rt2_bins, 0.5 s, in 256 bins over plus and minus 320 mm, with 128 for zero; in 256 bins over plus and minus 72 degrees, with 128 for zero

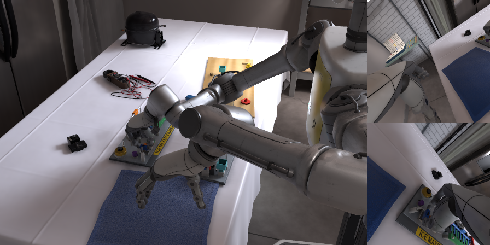R 639 -98 49, -12 -22 -97, 98 -16 -9, 11, tips 16 32 134, 16 70 135, 7 48 68, -11 47 60. L 453 358 257, 0 0 -100, -100 0 0, 104, tips 9 10 133, 25 -112 135, 6 -113 135, -11 -113 131. Base. Camera 327 1006 875, 13 -83 -54, -99 -15 -1

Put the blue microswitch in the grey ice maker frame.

0 128 128 127 128 128 129 255 128 128 128 128 128 128 128 128 128 128 128 128 128 128 128 128 128 128 0 128 128 128 128 128 128 128 128 128 128 128 128 128 128 128
